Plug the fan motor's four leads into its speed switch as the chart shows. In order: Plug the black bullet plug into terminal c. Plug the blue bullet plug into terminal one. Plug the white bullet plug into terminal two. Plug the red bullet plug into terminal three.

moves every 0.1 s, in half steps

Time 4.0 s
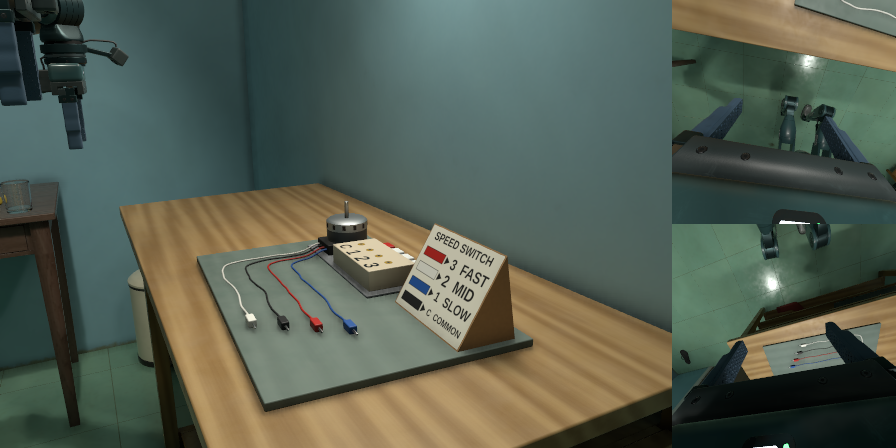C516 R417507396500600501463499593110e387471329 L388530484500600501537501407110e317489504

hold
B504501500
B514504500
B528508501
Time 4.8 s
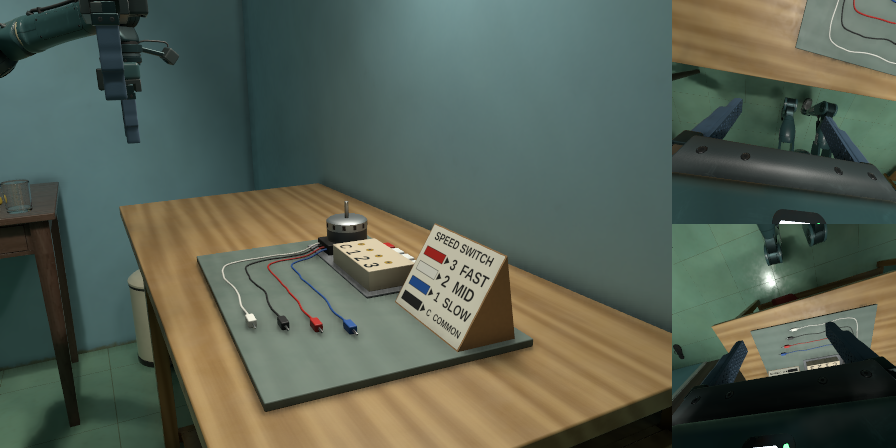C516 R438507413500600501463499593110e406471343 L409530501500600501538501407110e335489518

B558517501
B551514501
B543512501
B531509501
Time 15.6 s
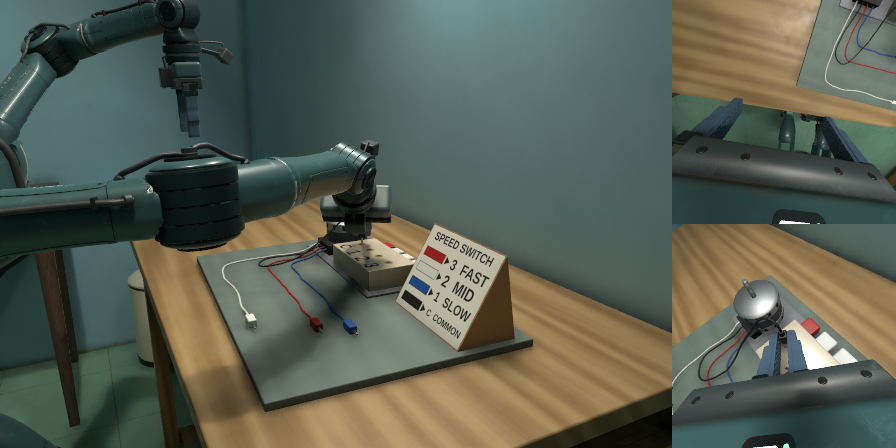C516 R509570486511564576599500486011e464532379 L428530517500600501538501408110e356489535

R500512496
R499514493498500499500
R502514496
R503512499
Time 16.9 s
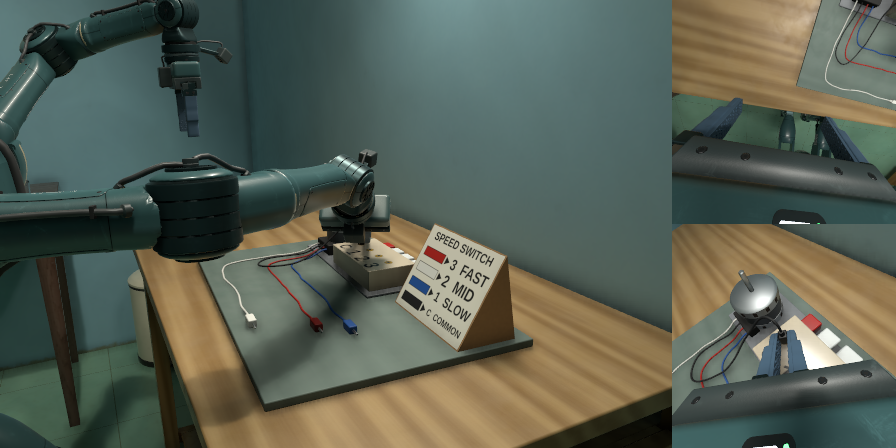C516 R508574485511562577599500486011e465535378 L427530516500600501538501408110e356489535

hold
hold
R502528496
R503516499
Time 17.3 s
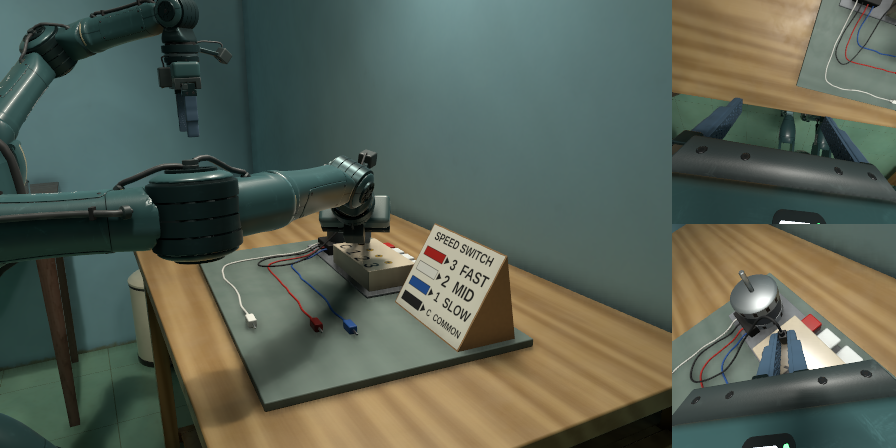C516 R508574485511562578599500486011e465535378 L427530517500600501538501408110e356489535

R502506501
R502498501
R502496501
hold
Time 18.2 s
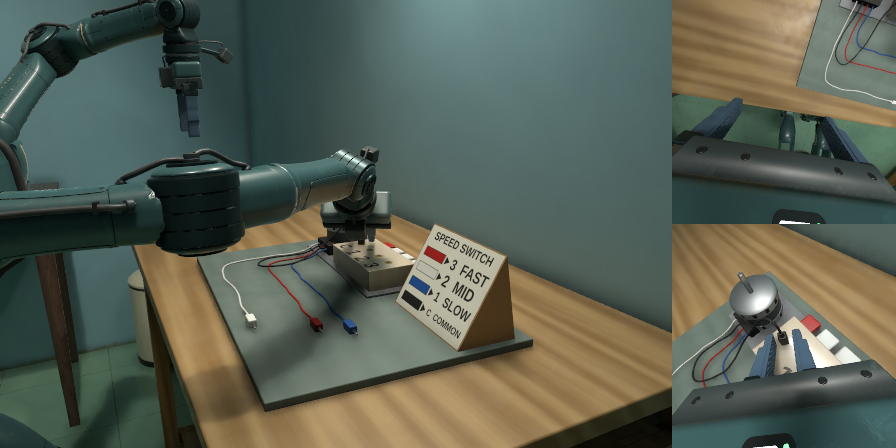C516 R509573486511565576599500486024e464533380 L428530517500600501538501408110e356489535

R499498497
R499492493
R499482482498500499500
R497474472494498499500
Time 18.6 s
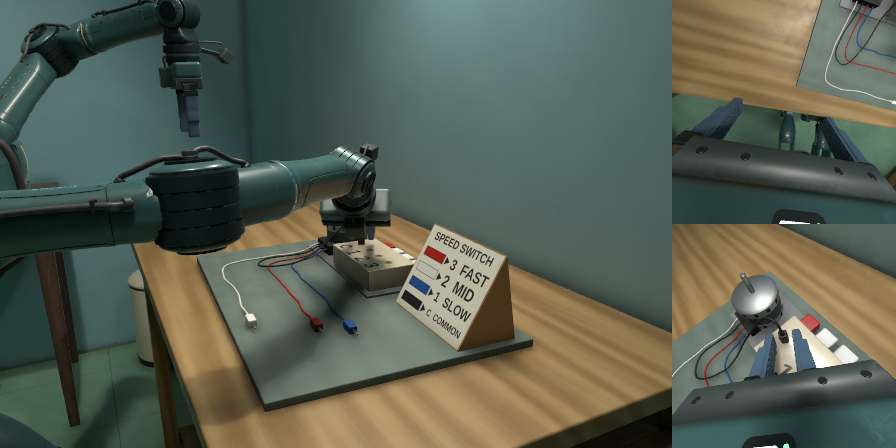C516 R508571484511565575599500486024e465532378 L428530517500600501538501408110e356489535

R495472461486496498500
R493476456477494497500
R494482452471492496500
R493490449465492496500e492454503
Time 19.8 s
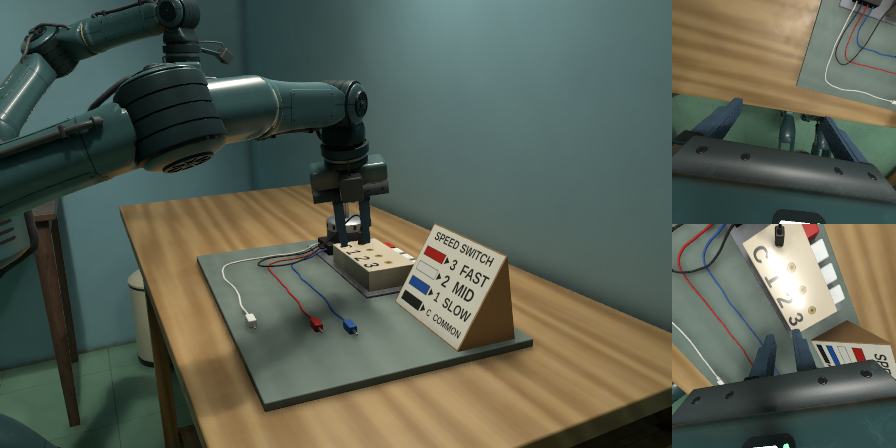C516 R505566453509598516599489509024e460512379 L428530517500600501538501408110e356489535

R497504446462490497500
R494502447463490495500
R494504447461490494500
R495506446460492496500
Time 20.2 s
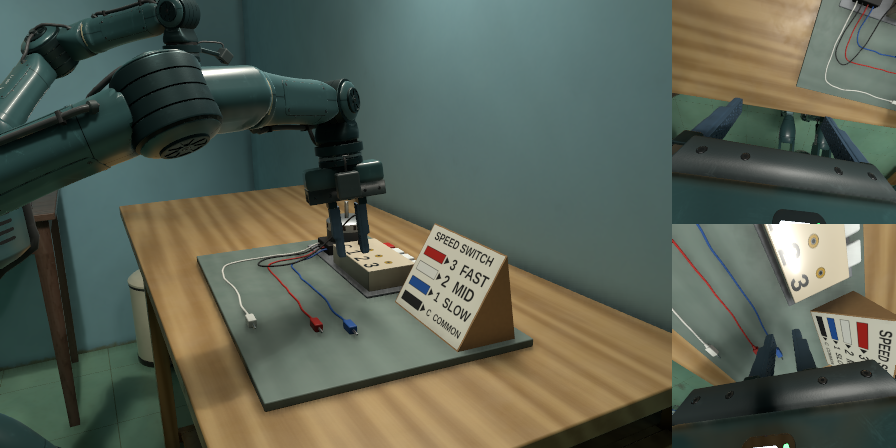C516 R504567441512599490598490519024e459509382 L428530517500600501538501408110e356490535

R497506446460490496500
R496508448462490497500
R495510450462490497500
R497512451461490494500
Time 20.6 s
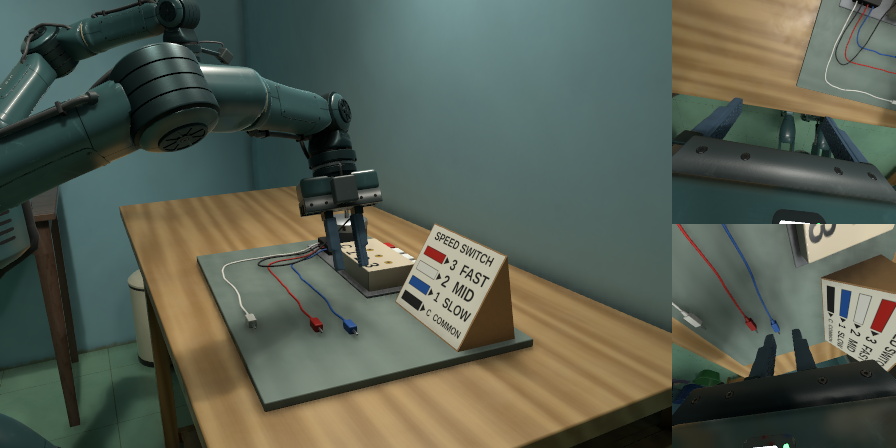C516 R503569430517592463596494528024e458508385 L428530517500600501538501408110e356490535

R497514455463490495500
R497516462467492497500
R498516473473494497500
R498512484481496498500
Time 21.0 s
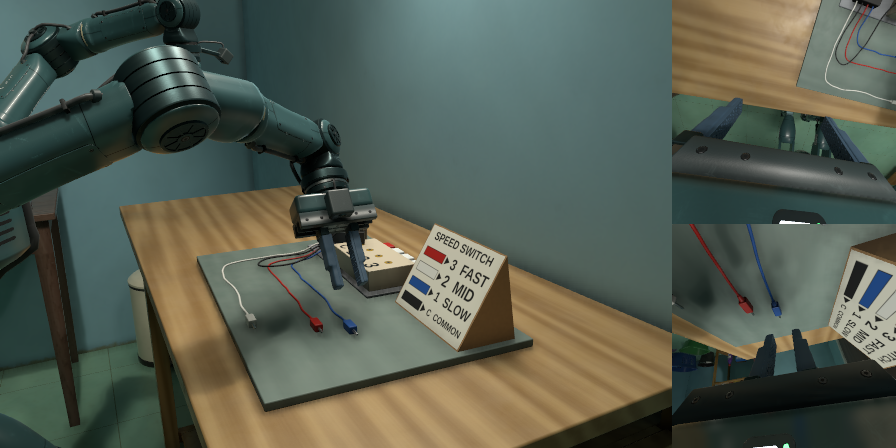C516 R502572422522579444594499535024e457509388 L428530517500600501538501408110e356490535

R499508491489496500500
hold
R500502500498500499500
hold
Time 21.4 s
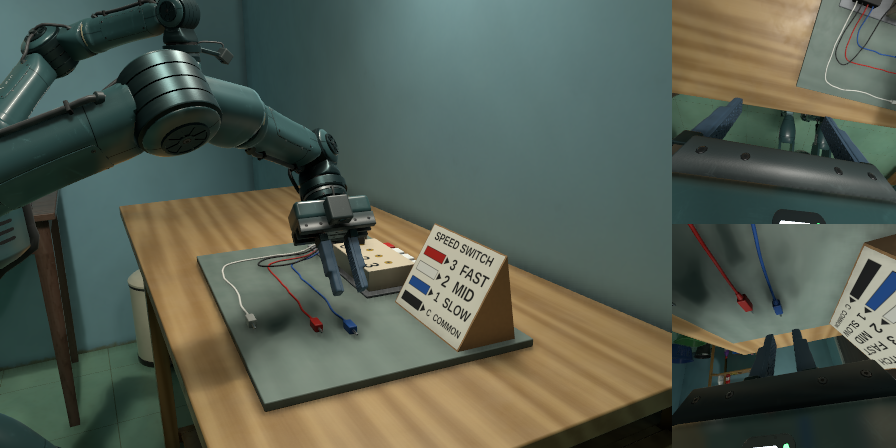C516 R502573421523576440593500537024e457509389 L428530517500600501538501408110e356490535

R500500500
R500504500
R500516500
R500530500e502508505
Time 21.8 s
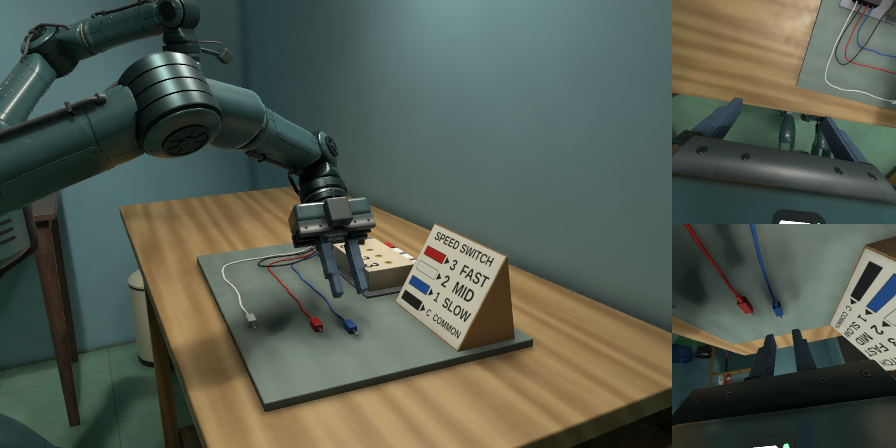C516 R502574421523576440593500536024e458510390 L428530517500600501538501408110e356490535

R498544499
R498546499
R500542500
R500528500
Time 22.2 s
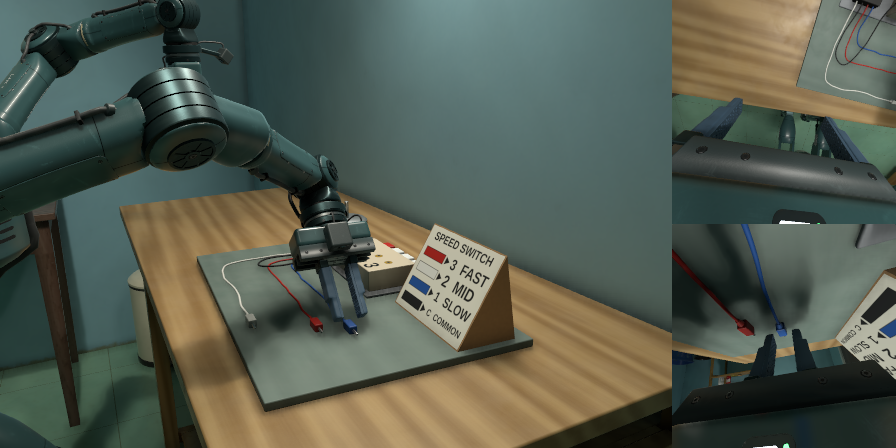C516 R502583421523576440593500536024e459514391 L428530517500600501538501408110e356489535

R500518500
R500508500
hold
R499504502502500501500
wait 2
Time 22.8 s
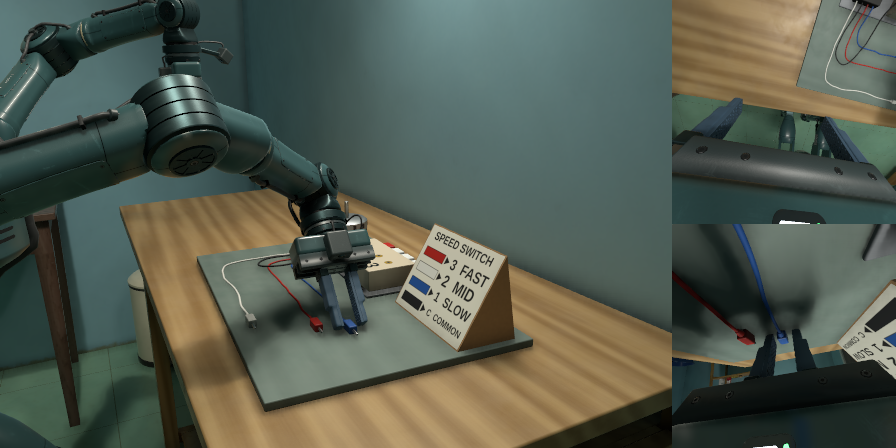C516 R502585421523576440593500536024e459515391 L428530517500600501538501408110e356489535

R500504500500500500476
hold
hold
hold
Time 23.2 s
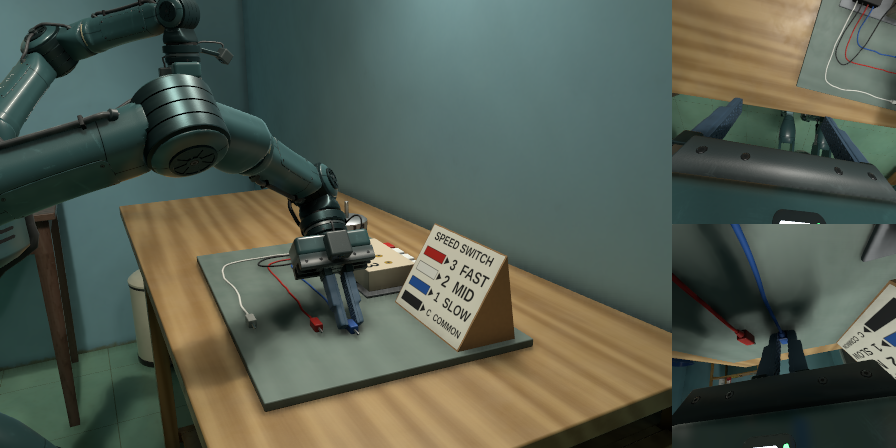C516 R502585421524576440593499536011e459515391 L428530517500600501538501408110e356489535

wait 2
R500500500
R500494500
R498482504506500502500
R499468506510502502500
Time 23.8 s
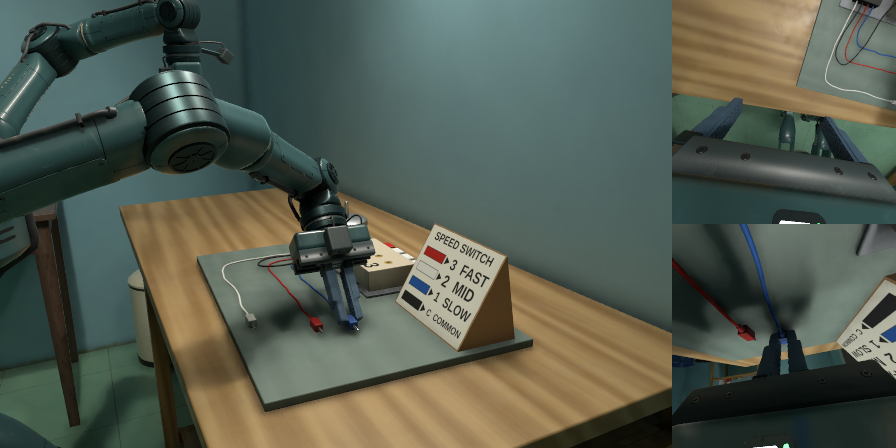C516 R502583421523578442593499536011e459514391 L428530517500600501538501408110e356489535

R501462513518504503500
R500462520525504507500
R500464526530504506500
R500470530534506506500
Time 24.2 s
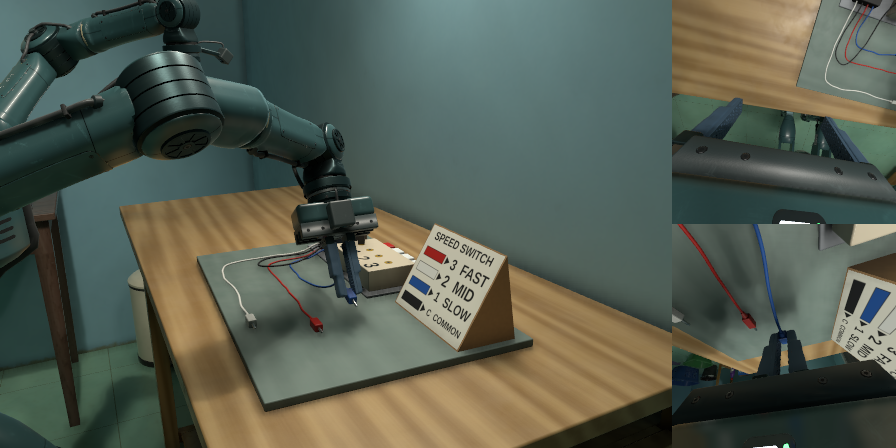C516 R502575426518588457594497533011e459510385 L428530517500600501538501408110e356489535

R502474536536508507500
R502476540538508508500
R502480542536506507500
R502482542535506509500
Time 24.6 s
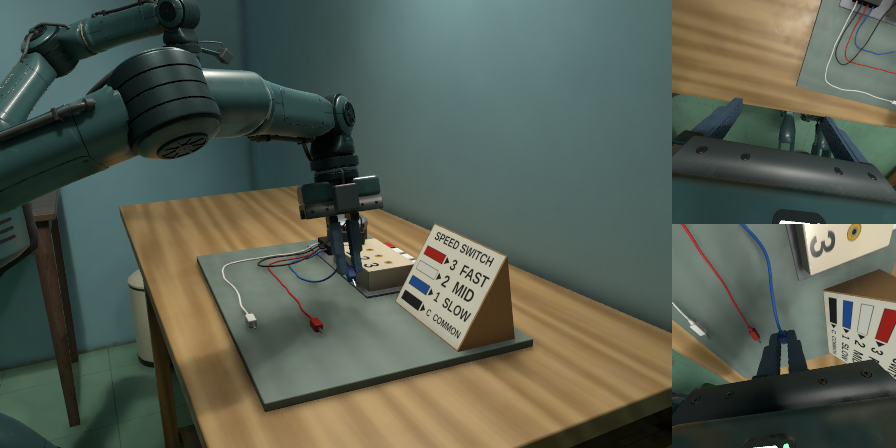C516 R502570434512598481596494527011e460509379 L428530517500600501538501408110e356489535

R502482546535506509500
R504482547538506508500
R502486546536506507500
R502486546536506507500
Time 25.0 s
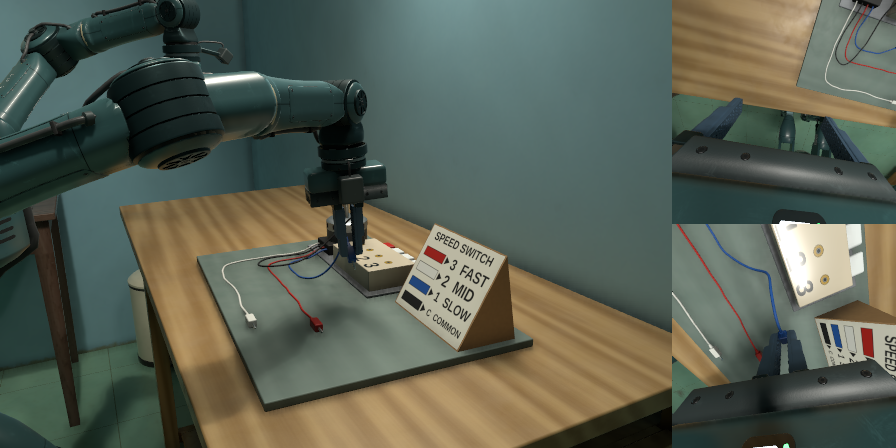C516 R503566444505600508598493520011e461511376 L428530517500600501538501408110e356489535

R503488549536506507500
R503488549538506508500
R503490549536506507500e506516487
R503490549536506507500e505516489
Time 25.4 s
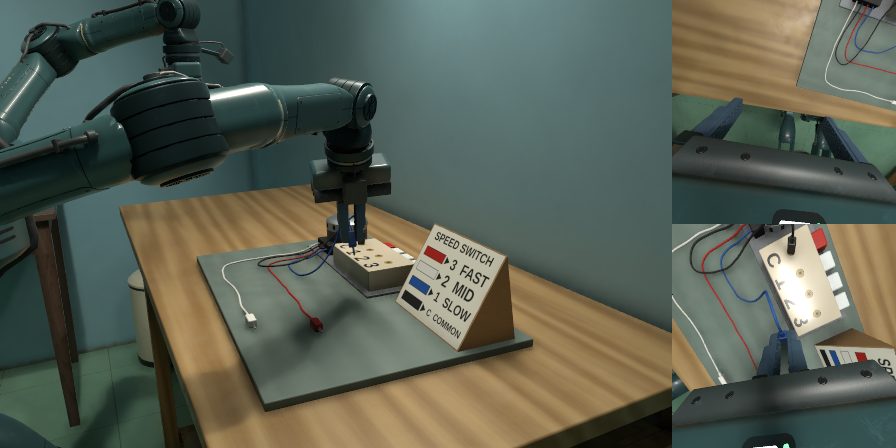C516 R503564455501594534599493514011e462514373 L428530517500600501538501408110e356489535

R504494552538506508500
R505496550538508508500
R504500547536508507500
R502504546536506507500
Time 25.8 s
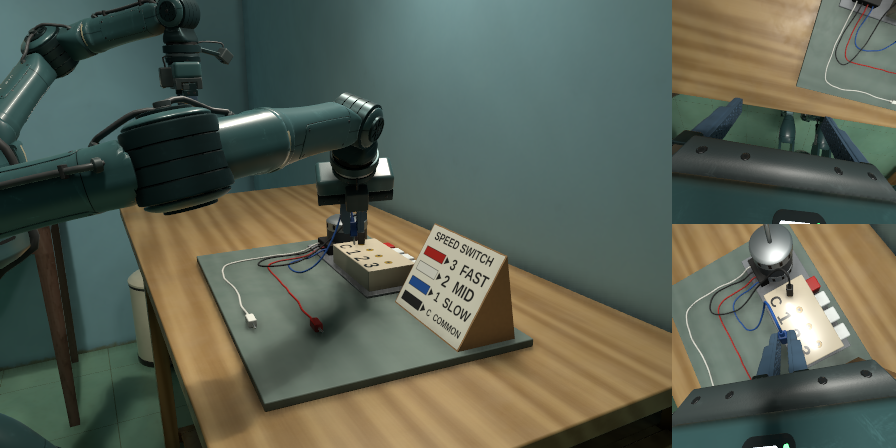C516 R504563465499581558600496507011e464520371 L428530517500600501538501408110e356489535

R502510540534504508500
R503514534532504507500
R502516525528504506500
R501512513520504504500
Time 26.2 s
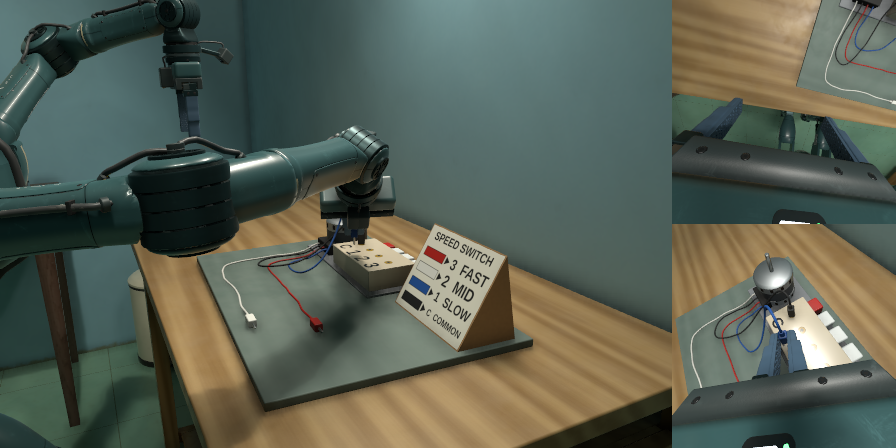C516 R505566472497567575600500504011e465529368 L428530517500600501538501408110e356489535

R500508504510504502500
hold
hold
hold
R510500507
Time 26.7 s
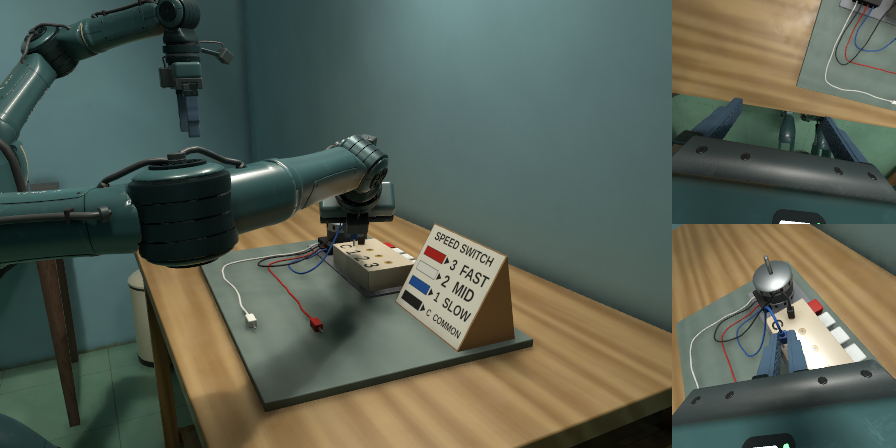C516 R505567472498565576600500503011e465531367 L428530517500600501538501408110e356490535

R520502515500498500500
R527504523
R532506522
R523508517
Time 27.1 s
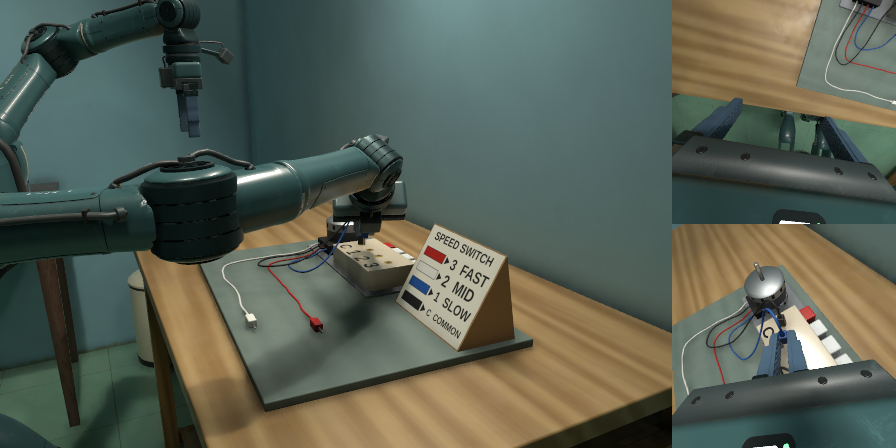C516 R510567476497565576600500504011e465533375 L428530517500600501538501408110e356490535

R513512510
R506512502
R502508501
R500508500
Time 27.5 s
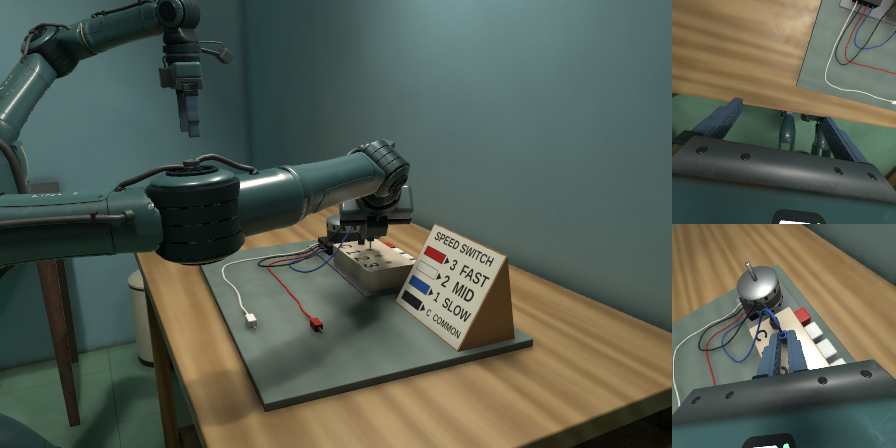C516 R512569477497565576600500503011e465535378 L428530517500600501538501408110e356489535

R500512500
R500510496
R501510492
R502510496
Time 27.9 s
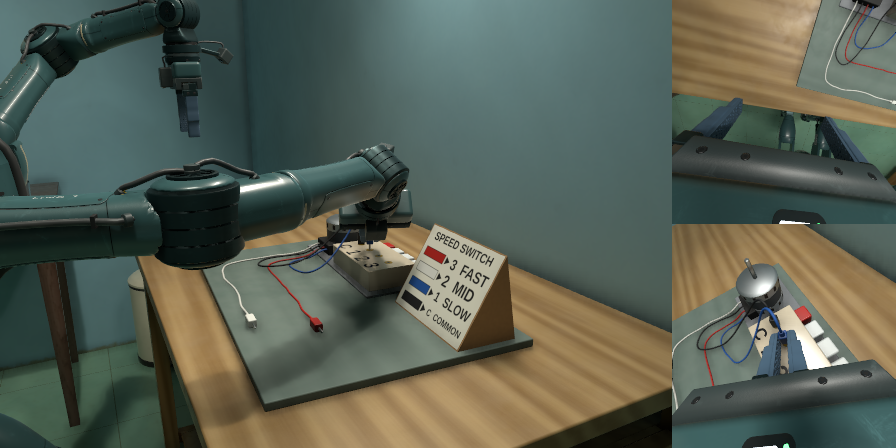C516 R512571477497564577600500504011e465536377 L428530517500600501538501408110e356489535

R503510499
R502508501
hold
hold
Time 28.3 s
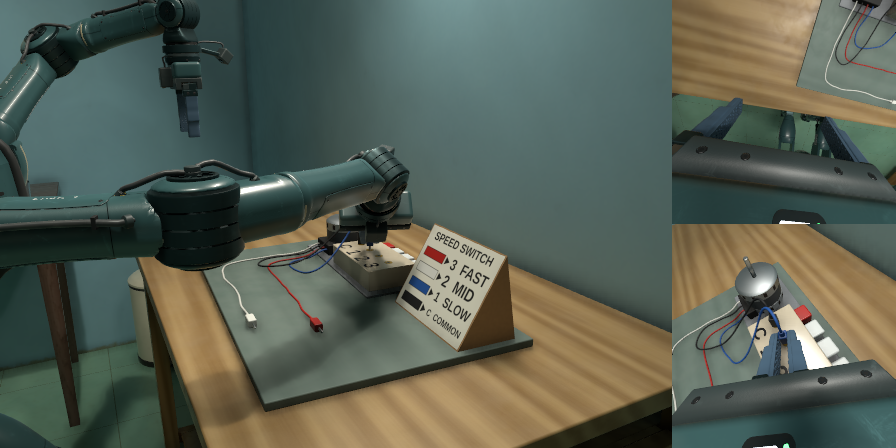C516 R512571477497564577600500504011e465536378 L428530517500600501538501408110e356490535

R503512499
R501518498
R502524496
R502532496
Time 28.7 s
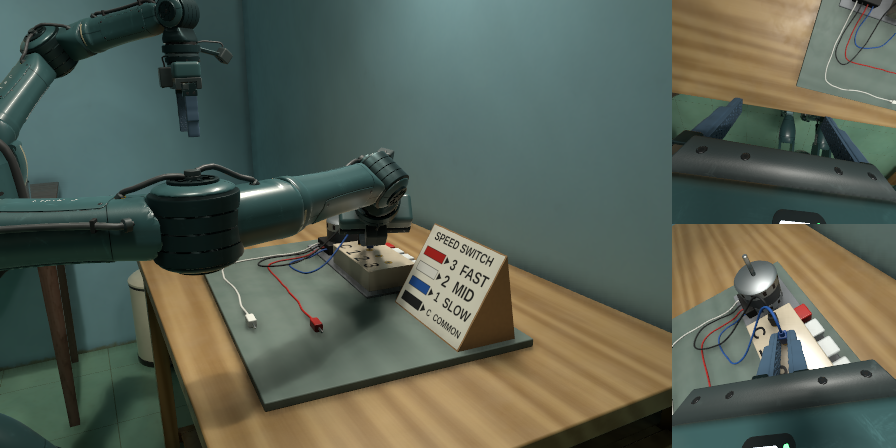C516 R512573477497563577600500503011e465537377 L428530517500600501538501408110e356489535

R502538496
R502540494
R502538494496500500500
R502536496
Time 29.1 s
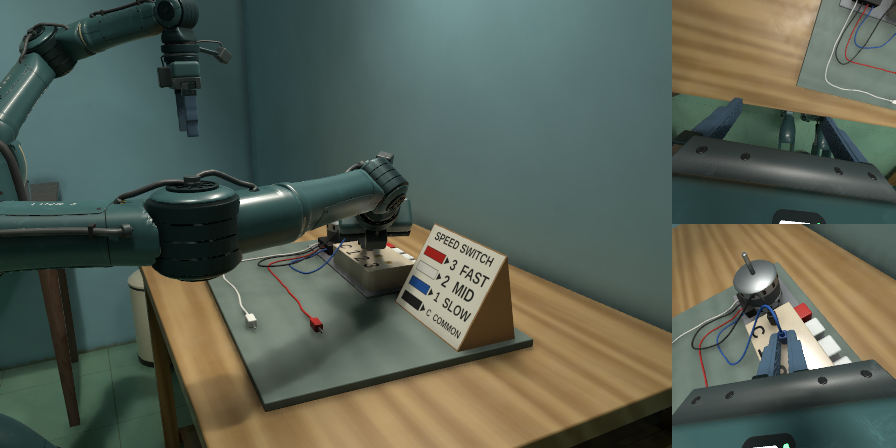C516 R512573477498562579600499504011e465539377 L427530516500600501538501408110e356489535

R502524496
R503512499
R502502501
R502494501
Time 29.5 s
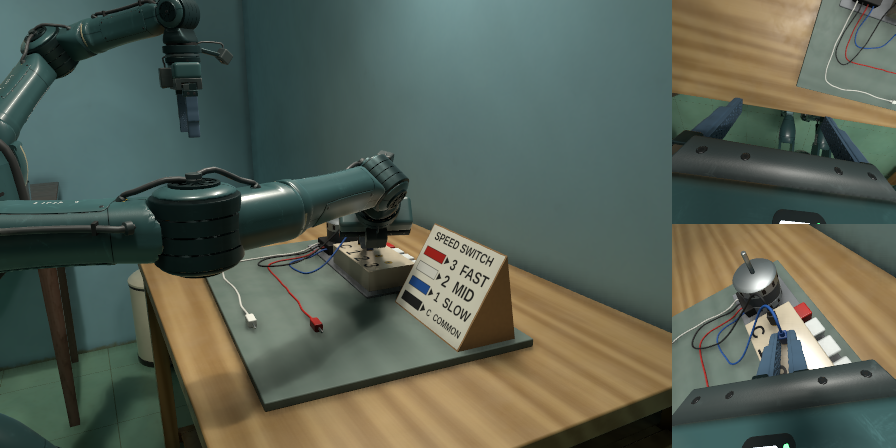C516 R512573477497564577600500504011e465538377 L428530517500600501538501408110e356490535

hold
hold
hold
R500500500500500500500
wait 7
R500500500500500500513
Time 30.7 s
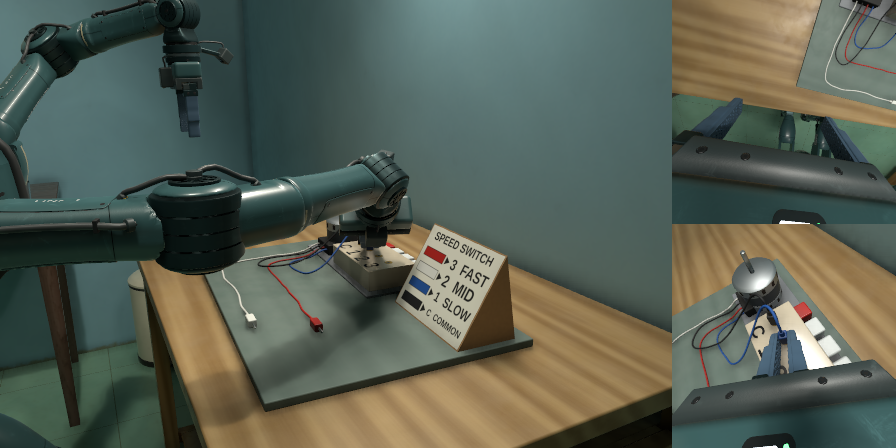C516 R512573477497565576600500504011e465537378 L428530517500600501538501408110e356489535

hold
hold
hold
R500498500
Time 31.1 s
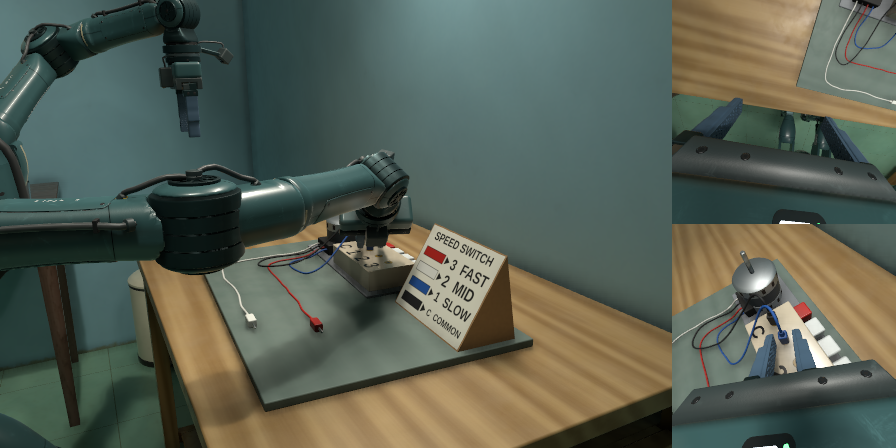C516 R512573477497564576600500504024e465537378 L428530517500600501538501408110e356489535

R500490496
R499480487
R495474476496500498500
R489470469490500498500
